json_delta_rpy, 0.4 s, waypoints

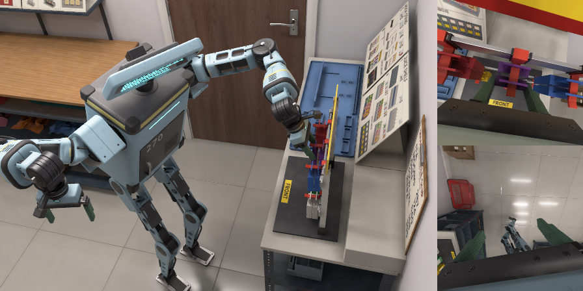R 220 -508 434, 0 -1 -100, -82 -57 1, 110. L 626 228 265, 48 18 -86, 34 -94 0, 58. Base. Camera 1097 -832 1448, -47 54 -70, 81 58 -10

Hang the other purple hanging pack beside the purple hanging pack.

{"right": {"position": {"x": -0.3, "y": -0.2, "z": 0.5}, "rotation": {"roll": -0.2, "pitch": -0.3, "yaw": 0.7}}, "left": {"position": {"x": -0.5, "y": -0.2, "z": 0.6}, "rotation": {"roll": -0.1, "pitch": 0.3, "yaw": -0.1}, "grip": 0.64}}
